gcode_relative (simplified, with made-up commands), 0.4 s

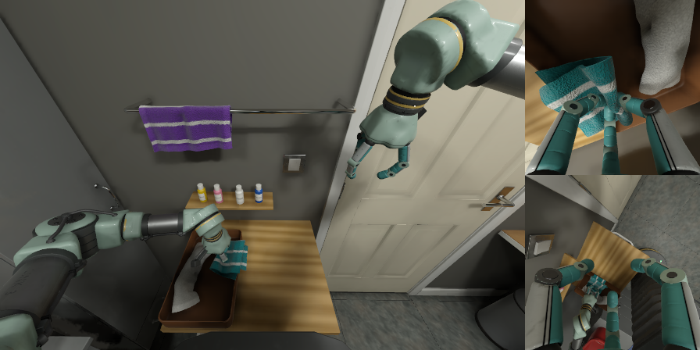R 467 -244 482, 21 -1 -98, -98 1 -21, 61, tips 0 -39 147, 34 19 147, -33 19 146. L 488 156 87, 17 0 -98, 2 100 0, 11, tips 0 11 147, 8 -11 147, -10 -11 147. Base. Head 0 35. Camera 115 -1 708, 82 0 -58, 0 -100 0

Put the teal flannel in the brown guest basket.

T1 G91 G1 X0.0 Y0.3 Z0.1 A0.0 B0.0 C0.0 S61.4
T2 G91 G1 X0.4 Y24.4 Z-26.2 A0.0 B0.0 C0.0 S0.0
